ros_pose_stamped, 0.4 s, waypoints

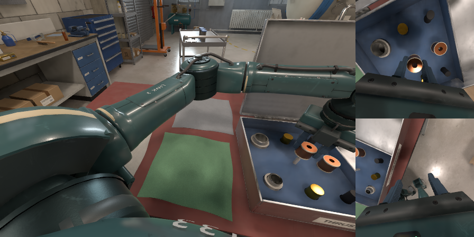R 359 -257 170, 17 -6 -98, -35 -94 -1, 68. L 518 -31 96, 17 1 -99, -5 -100 -2, 35. Base. Head 43 40. Camera 92 58 416, 56 52 -64, 68 -73 0
right_pose: {position: {x: 0.3588, y: -0.2572, z: 0.1698}, orientation: {x: 0.980, y: -0.178, z: 0.089, w: 0.013}}
right_gripper: {position: 0.0679}
left_pose: {position: {x: 0.5185, y: -0.0309, z: 0.0964}, orientation: {x: -0.996, y: 0.028, z: -0.086, w: 0.006}}
left_gripper: {position: 0.0352}
base: {forward: 0.0000, left: 0.0000, turn_left: 0.000}
head: {pan: 0.751, tilt: 0.699}

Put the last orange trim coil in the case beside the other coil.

right_pose: {position: {x: 0.3582, y: -0.2574, z: 0.1696}, orientation: {x: 0.980, y: -0.178, z: 0.089, w: 0.013}}
left_pose: {position: {x: 0.5184, y: -0.0311, z: 0.0865}, orientation: {x: -0.996, y: 0.028, z: -0.086, w: 0.006}}
left_gripper: {position: 0.0313}
base: {forward: -0.0001, left: 0.0001, turn_left: 0.000}
head: {pan: 0.750, tilt: 0.699}
